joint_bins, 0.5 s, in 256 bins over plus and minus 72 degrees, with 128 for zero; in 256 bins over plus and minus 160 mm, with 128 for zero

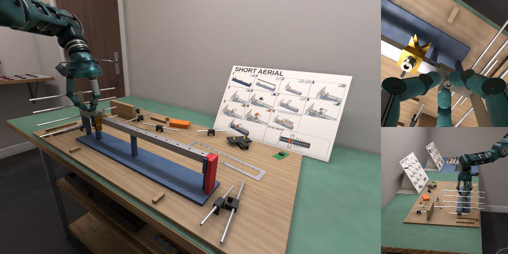R joints -34 45 42 -34 -108 -60, 515 226 134, 1 0 -100, -1 100 0, 15, tips 0 -15 152, 13 8 152, -15 9 153. Torso joints 797. Base. Camera 210 -362 315, 78 50 -38, 56 -83 5

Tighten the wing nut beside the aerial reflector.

131 104 174 128 157 63 20 128 128 128 128 128 128 129 127 128 128 128 128 128
